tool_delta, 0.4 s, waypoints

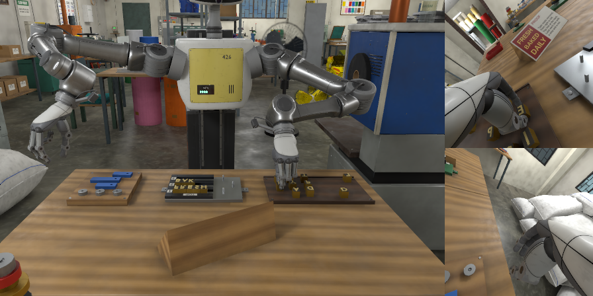R -476 345 891, 0 100 0, -69 0 -72, 29, tips 15 28 134, 25 73 135, 7 73 135, -11 44 72. L 179 446 925, 0 100 -2, -6 2 100, 9, tips 16 -32 134, 17 -69 135, 7 -47 79, -11 -44 70. Base. Camera 478, 0 34 94, 100 0 0

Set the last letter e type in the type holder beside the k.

R500500500500500500499t499500500i500500500m500500500r500500500 L508500466500500500491t501486496i502512496m500500495r500500496 B500500500
